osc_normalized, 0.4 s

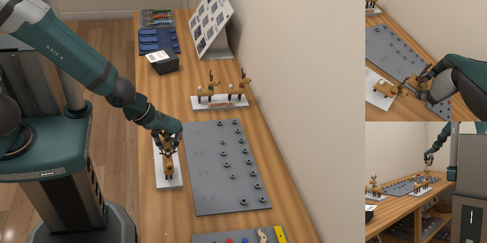R 114 448 1038, 5 0 -100, 8 100 0, 12, tips 15 27 124, 15 63 126, 7 44 63. Base. Camera 682 405 1707, -70 10 -71, 12 99 2

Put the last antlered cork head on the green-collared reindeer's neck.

[0.002, 0.000, 0.000, 0.000, 0.000, 0.000, 1.00, 0.000, 0.000, 0.000, 0.000, 0.000, 0.000, 0.000, 0.000, 0.000, -0.361, 0.000, 0.001]
